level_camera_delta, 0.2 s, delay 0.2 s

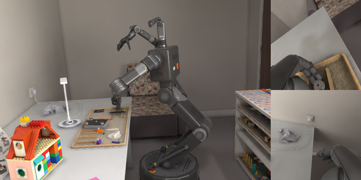R -122 218 2478, -12 91 -40, -96 0 29, 96, tips 15 -12 123, 21 106 124, 4 106 125, -13 107 122, -28 104 102. L -182 673 2093, 0 100 0, 21 0 -98, 18, tips 15 -31 125, 24 -64 126, 6 -64 126, -10 -40 62, -21 -39 56. Base. Camera 696, -2 24 97, 100 7 0

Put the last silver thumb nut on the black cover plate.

R500500500500500500500 L500481500500500500485t501491498i499504499m500505498r500500496l500500498 B500500500
